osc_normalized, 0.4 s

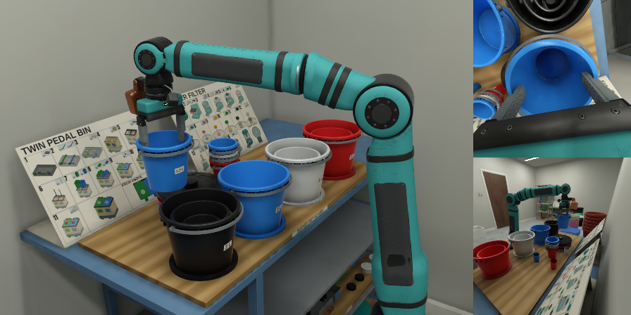R 649 176 280, 1 0 -100, 17 99 0, 102. Camera -248 1043 722, 56 -74 -37, -80 -59 -4

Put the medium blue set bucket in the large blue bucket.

[-0.468, -0.433, 0.193, -0.004, 0.005, 0.120, -0.95]
